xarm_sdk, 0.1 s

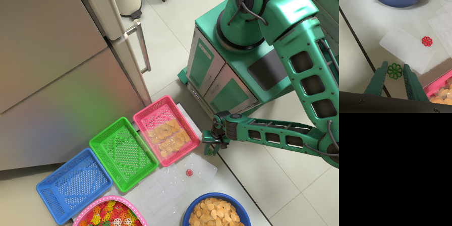R 542 278 68, 34 40 -85, 77 -64 0, 38. Camera 709 133 1088, -11 -15 -98, -81 58 0
arm.set_servo_cartesian([542.4, 278.3, 67.9, 179.7, -31.9, 50.7])
arm.set_gripper_position(250)

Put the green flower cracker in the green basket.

arm.set_servo_cartesian([548.3, 275.6, 90.7, 179.7, -32.0, 50.7])
arm.set_gripper_position(228)
